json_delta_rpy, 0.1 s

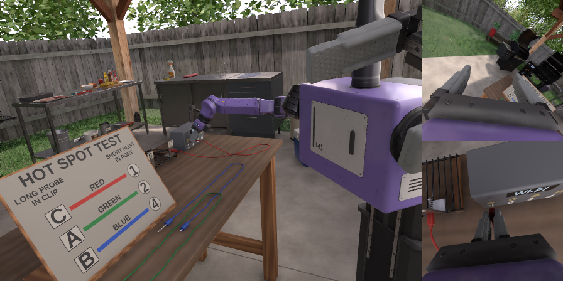R 332 -790 61, 41 -38 -83, -67 -74 0, 12. L 448 429 471, 97 -12 -21, -3 -93 37, 94. Base. Camera 596 588 515, -24 -92 -32, -96 28 -9

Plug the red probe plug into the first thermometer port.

{"right": {"position": {"x": -0.4, "y": 0.0, "z": 0.5}, "grip": 0.00}}
